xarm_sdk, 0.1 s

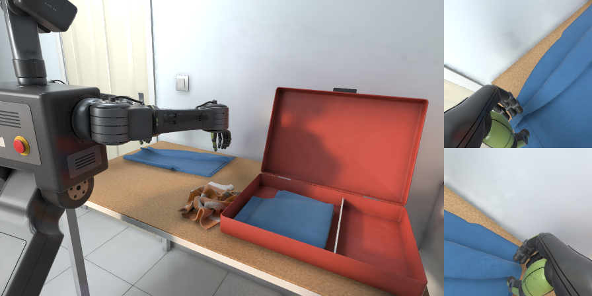R 688 -274 85, 1 0 -100, 99 -16 1, 30, tips 15 27 124, 21 71 125, 4 73 125, -13 71 122, -27 73 109. L 637 114 78, -8 1 -100, -98 17 8, 30, tips 15 -26 123, 21 -69 125, 4 -72 125, -13 -71 121, -27 -74 110. Base. Camera -462 -667 501, 90 29 -33, 32 -95 4
right.set_servo_cartesian([687.6, -274.2, 84.9, 179.3, -0.1, 80.6])
right.set_gripper_position(267)
right.move_thumb(15.5, 27.0, 123.6)
right.move_index(21.0, 70.8, 125.1)
right.move_middle(4.1, 73.5, 125.2)
right.move_ring(-12.5, 70.7, 121.9)
right.move_little(-27.2, 73.0, 109.4)
left.set_servo_cartesian([637.0, 114.2, 77.7, 175.3, 0.0, -99.9])
left.set_gripper_position(266)
left.move_thumb(15.3, -25.7, 123.5)
left.move_index(20.9, -69.5, 125.1)
left.move_middle(4.3, -72.1, 124.7)
left.move_ring(-12.5, -70.9, 121.2)
left.move_little(-27.3, -73.7, 109.6)
base.move(0.0, 0.0, 0.0)

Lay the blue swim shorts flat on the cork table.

right.set_servo_cartesian([671.4, -256.5, 81.9, 177.7, -0.1, 80.5])
right.set_gripper_position(236)
right.move_thumb(14.8, 27.2, 124.3)
right.move_index(21.0, 66.9, 125.3)
right.move_middle(4.1, 68.4, 125.3)
right.move_ring(-12.5, 66.9, 121.9)
right.move_little(-27.2, 69.1, 109.4)
left.set_servo_cartesian([628.8, 92.7, 75.9, 178.1, -0.1, -99.9])
left.set_gripper_position(233)
left.move_thumb(15.4, -25.7, 124.0)
left.move_index(20.9, -66.0, 125.1)
left.move_middle(4.3, -68.3, 124.7)
left.move_ring(-12.6, -66.9, 121.2)
left.move_little(-27.2, -70.8, 109.6)
